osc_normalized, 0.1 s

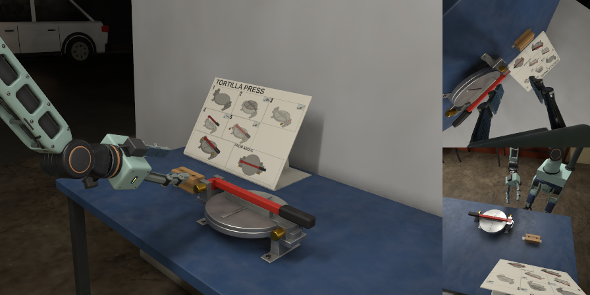R 513 -90 1022, 79 52 -32, -32 80 51, 70. Base. Camera 264 -947 1363, 38 87 -32, 92 -39 3

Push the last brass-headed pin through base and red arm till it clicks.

done
